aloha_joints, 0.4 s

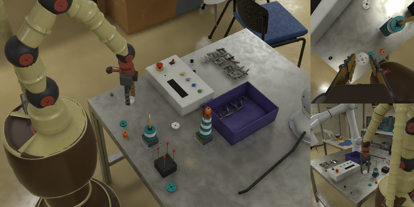R joints -7 -6 40 118 2 29 35, 401 48 149, 0 1 -100, -50 -87 -1, 47. Torso joints 252. Base. Camera 39 -1154 1498, 25 62 -74, 92 -39 -1
[-0.116, -0.111, 0.693, 2.053, 0.029, 0.500, 0.611, 0.35, 0.252, 0.000, 0.000, 0.000]

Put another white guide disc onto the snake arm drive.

[0.097, -0.162, 0.598, 2.033, -0.002, 0.671, 0.297, 0.32, 0.252, 0.000, 0.000, 0.000]
